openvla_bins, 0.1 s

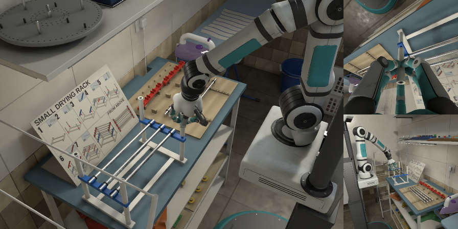R 40 18 1225, -13 55 82, -90 -41 13, 12, tips 0 -14 145, 14 -5 146, 9 11 145, -8 11 145, -12 -4 146. Base. Camera 1921, 0 -75 -67

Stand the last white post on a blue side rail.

128 130 130 128 128 128 0 128 128 128 128 128 128 128 128 128 128 128 128 128 128 128 128 128 128
